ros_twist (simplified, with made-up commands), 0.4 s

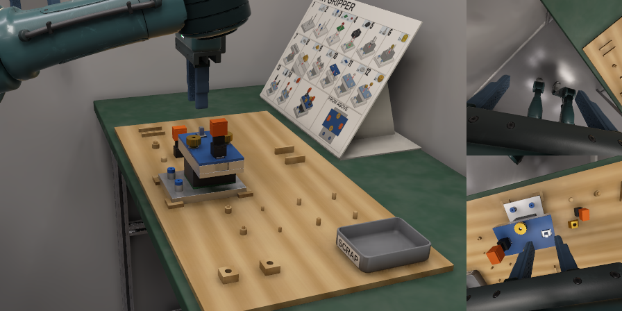R 474 -264 160, 1 1 -100, 58 82 1, 34. L 490 169 255, 0 0 -100, 0 -100 0, 110. Base. Camera -305 -877 484, 75 52 -40, 57 -82 1

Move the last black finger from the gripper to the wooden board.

right_twist: {linear: {x: -0.098, y: -0.164, z: 0.028}, angular: {x: 0.00, y: 0.00, z: 0.00}}
right_gripper: {position: 0.034}
left_twist: {linear: {x: 0.000, y: 0.000, z: 0.000}, angular: {x: 0.00, y: 0.00, z: 0.00}}
left_gripper: {position: 0.110}
cmd_vel: {linear: {x: 0.000, y: 0.000}, angular: {z: 0.000}}
